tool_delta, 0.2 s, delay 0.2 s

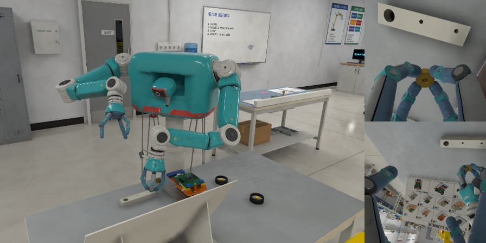R -266 380 1027, 6 79 -61, 95 -23 -20, 96, tips 0 -55 123, 96 0 109, 0 55 123, -93 0 112. L -108 570 942, -14 98 -13, -4 13 99, 20, tips 0 16 122, 16 0 122, 0 -17 122, -16 0 123. Base. Camera 1498, 1 30 95, 100 -2 0

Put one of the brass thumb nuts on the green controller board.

R500500500500500500501t500500500i499500500m500501500r496500496 L442552448512519448485t500492496i488500494m500512494r513500494 B500500500
